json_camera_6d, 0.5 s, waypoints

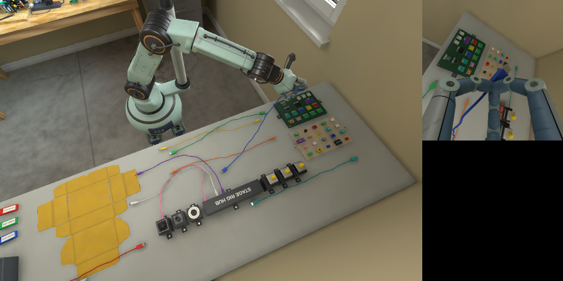R 356 -212 846, 75 14 64, 30 80 -53, 0, tips 0 -8 133, 6 3 131, -7 7 134. Base. Camera 1019, -4 -44 -90
{"arm": {"position": [0.356, -0.212, 0.846], "rotation": [0.586, -0.589, -0.557, 0.299, 0.796, -0.527], "gripper": 0.000, "thumb": [0.000, -0.008, 0.133], "index": [0.006, 0.003, 0.131], "middle": [-0.007, 0.007, 0.134]}, "base": [0.000, 0.000, 0.000]}

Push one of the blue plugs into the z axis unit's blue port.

{"arm": {"position": [0.273, -0.204, 0.926], "rotation": [0.651, -0.416, -0.635, 0.146, 0.889, -0.433], "gripper": 0.012, "thumb": [0.000, 0.009, 0.119], "index": [-0.013, -0.007, 0.113], "middle": [0.015, -0.008, 0.111]}, "base": [0.000, 0.000, 0.000]}
